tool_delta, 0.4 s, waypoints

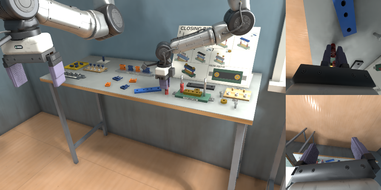R -265 185 470, 0 100 0, -99 0 16, 94. L 71 454 948, 0 100 0, 49 0 87, 16. Base. Camera 1304, -4 47 88, 100 8 0

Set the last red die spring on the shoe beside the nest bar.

R500500500 L488501438500500500484 B500500500
